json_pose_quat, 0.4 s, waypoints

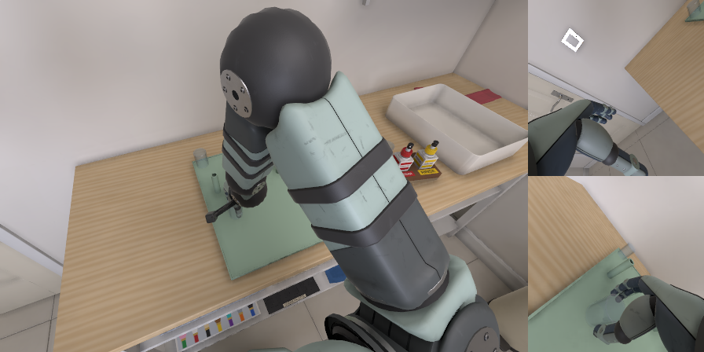R 482 -184 50, 1 0 -100, 98 -18 0, 49, tips 12 9 104, 20 70 105, 5 70 105, -9 34 55. L 457 327 203, 0 0 -100, -100 0 0, 81, tips 13 10 103, 18 -89 104, 3 -89 105, -11 -90 102. Base. Head -33 48. Camera 120 -42 600, 56 -36 -75, -54 -84 0
{"right": {"position": [0.482, -0.184, 0.050], "rotation": [0.001, 0.768, 0.640, 0.002], "gripper": 0.049, "thumb": [0.012, 0.009, 0.104], "index": [0.020, 0.070, 0.105], "middle": [0.005, 0.070, 0.105], "ring": [-0.009, 0.034, 0.055]}, "left": {"position": [0.457, 0.327, 0.203], "rotation": [0.001, 0.707, -0.707, -0.001], "gripper": 0.081, "thumb": [0.013, 0.010, 0.103], "index": [0.018, -0.089, 0.104], "middle": [0.003, -0.089, 0.105], "ring": [-0.011, -0.090, 0.102]}, "base": [0.000, 0.000, 0.000], "head": [-0.574, 0.845]}

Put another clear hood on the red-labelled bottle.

{"right": {"position": [0.482, -0.183, 0.050], "gripper": 0.036, "thumb": [0.012, 0.015, 0.104], "index": [0.020, 0.063, 0.105], "middle": [0.005, 0.061, 0.106]}}
